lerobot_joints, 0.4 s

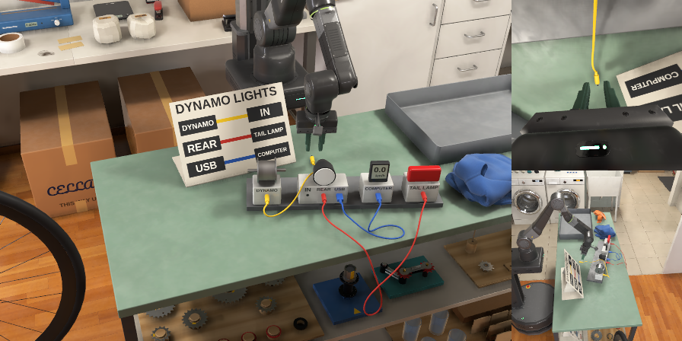R joints -1 47 86 4 58 16, 525 -44 73, -20 6 -98, -30 -95 0, 26. Torso joints 491. Base. Camera 1861 -657 1041, -77 25 -59, 32 95 -1
{"j1.pos": -0.9, "j2.pos": 47.3, "j3.pos": 86.1, "j4.pos": 4.2, "j5.pos": 57.8, "j6.pos": 15.7, "grip.pos": 23, "t1.pos": 490.9, "forward.pos": 0.0, "left.pos": 0.0, "turn_left.pos": 0.0}

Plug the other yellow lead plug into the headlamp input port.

{"j1.pos": -1.5, "j2.pos": 47.8, "j3.pos": 89.1, "j4.pos": 4.0, "j5.pos": 52.6, "j6.pos": 15.9, "grip.pos": 23, "t1.pos": 490.9, "forward.pos": -0.2, "left.pos": 0.1, "turn_left.pos": 0.0}
